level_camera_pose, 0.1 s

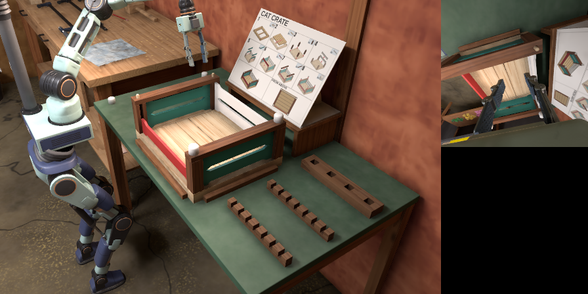R -93 685 1585, 19 94 -27, 84 -1 55, 54. Base. Camera 1001, 0 58 81, 100 0 0
R477671646519594473584499555054 B500500500

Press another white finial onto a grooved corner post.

R463670652517596477582499557054
